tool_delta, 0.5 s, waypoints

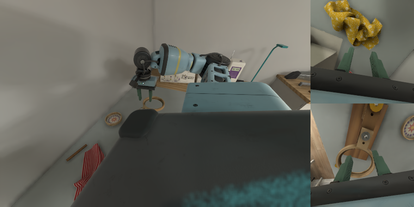R -53 339 442, 0 100 1, -98 -1 19, 46. L -379 385 -233, 0 100 1, -98 0 18, 38. Base. Head -70 40. Camera 601, 0 65 76, 100 0 0

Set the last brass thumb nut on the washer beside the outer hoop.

R425441497 L500500500 B500500500 E501500
